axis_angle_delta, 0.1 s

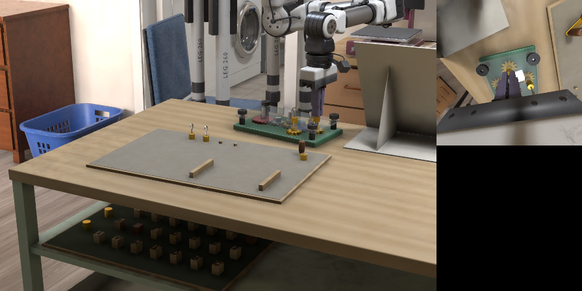R 727 -124 76, 0 0 -100, 52 -85 0, 3. Base. Camera 2339 -992 604, -89 33 -32, 35 94 -1

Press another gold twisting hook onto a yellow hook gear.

position: 0.0 0.0 0.3; rotation: -0.65 -0.76 -0.02 0.2; gripper: 1.6
base: 0.0 0.0 0.0
